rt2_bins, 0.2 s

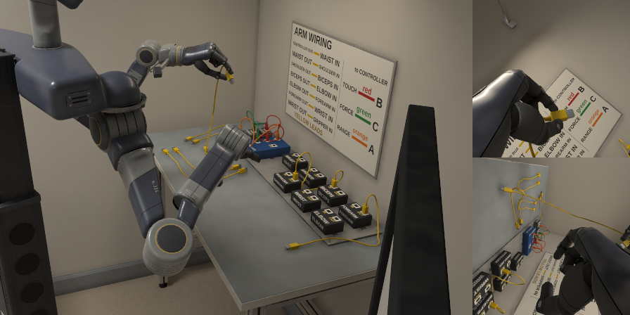R 460 -238 1053, 85 0 -53, 0 100 0, 23, tips 16 20 106, 16 74 107, 7 43 74, -10 40 66, -22 39 60. L 530 -54 1229, 65 -46 -61, -29 59 -75, 4, tips 15 -33 124, 17 -58 126, 7 -45 62, -10 -43 56, -22 -42 51. Base. Camera -407 -1130 1637, 61 66 -43, 75 -66 3

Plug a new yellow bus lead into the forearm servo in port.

0 128 128 128 128 128 128 192 128 128 128 128 128 128 128 128 128 128 128 128 128 128 128 127 125 163 130 117 126 255 128 128 128 128 128 128 128 128 128 128 128 128 128 128 128 128 128 128
